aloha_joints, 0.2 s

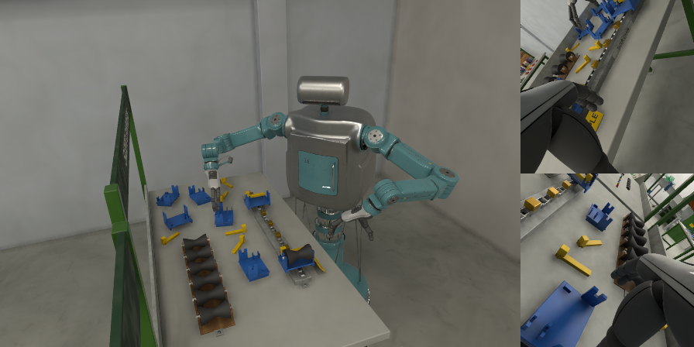R joints 52 62 -37 109 77 -68 -6, 507 -285 97, 0 0 -100, 76 65 0, 96, tips 15 -21 118, 21 115 119, 4 115 120. L joints 45 68 -34 109 99 -72 -42, 442 296 87, 0 0 -100, -34 94 0, 96, tips 15 22 118, 21 -115 119, 5 -115 120. Torso joints 279. Base. Camera 1491 703 849, -72 -55 -42, -59 81 -5
[0.793, 1.190, -0.589, 1.902, 1.727, -1.250, -0.725, 1.00, 0.015, 0.022, 0.118, 0.021, -0.115, 0.119, 0.005, -0.115, 0.120, 0.905, 1.074, -0.649, 1.895, 1.340, -1.188, -0.103, 1.00, 0.015, -0.021, 0.118, 0.021, 0.115, 0.119, 0.004, 0.115, 0.120, 0.279, 0.000, 0.000, 0.000]

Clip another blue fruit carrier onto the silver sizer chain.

[0.792, 1.190, -0.589, 1.902, 1.727, -1.249, -0.725, 1.00, 0.016, 0.022, 0.118, 0.021, -0.115, 0.119, 0.005, -0.115, 0.120, 0.837, 1.065, -0.668, 1.875, 1.302, -1.116, -0.130, 1.00, 0.015, -0.018, 0.120, 0.021, 0.108, 0.123, 0.004, 0.110, 0.123, 0.278, 0.000, 0.000, 0.000]
